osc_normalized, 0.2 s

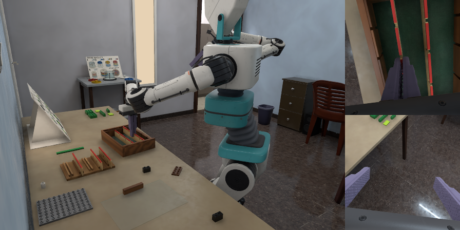R 352 -401 377, 68 3 -73, -7 -99 -11, 128. L 523 87 48, 0 0 -100, 48 88 0, 3. Base. Camera -183 1135 553, 39 -87 -30, -91 -42 1

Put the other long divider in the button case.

[0.000, 0.000, 0.000, 0.000, 0.000, 0.000, -1.00, 0.000, 0.000, -0.046, -0.004, 0.005, 0.001, 0.65, 0.000, 0.000, 0.000]
